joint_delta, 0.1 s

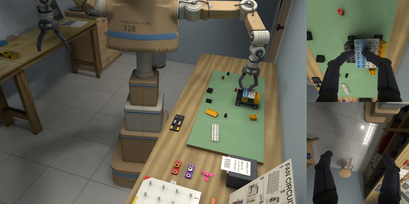R joints -37 147 45 86 -83 42 37, 404 -369 404, 0 0 -100, 0 100 0, 126, tips 0 -74 146, 0 74 147. L joints 66 99 -92 93 -65 5 -21, 174 617 114, -2 -4 -100, 25 97 -4, 16, tips 0 18 146, 0 -15 147. Torso joints 588. Base. Camera 1495 220 892, -82 -9 -57, -11 99 0

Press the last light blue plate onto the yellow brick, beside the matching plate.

L500501501501498501499501t500500501i500500500 B500500500
